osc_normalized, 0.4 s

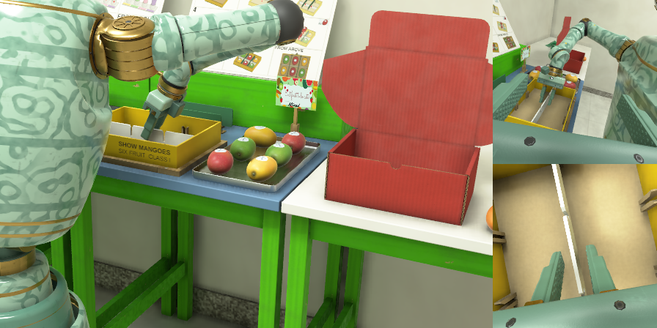R 423 -140 828, 8 44 -89, 99 -14 2, 28. L 346 195 1117, 2 -100 -7, -100 -2 0, 110. Base. Camera -1081 -784 1334, 91 24 -34, 27 -96 4

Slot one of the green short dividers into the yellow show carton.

[-0.003, -0.001, 0.014, 0.000, 0.000, 0.000, 0.49, 0.000, 0.000, 0.000, 0.000, 0.000, 0.000, -1.00, 0.000, 0.000, 0.000]
